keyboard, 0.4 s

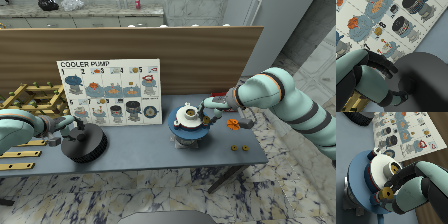R 138 370 287, 0 100 0, -80 -1 60, 17, tips 11 25 104, 20 55 105, 5 54 105. L -345 449 277, 0 100 0, -13 0 -99, 36, tips 13 -15 104, 20 -63 105, 5 -63 105. Base. Head -2 41. Camera 552, 0 76 65, 100 -1 0

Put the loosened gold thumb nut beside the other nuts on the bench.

R> w1 q34 x16 thumb 1 4 -2 index -1 -4 -1 middle 0 -3 -1
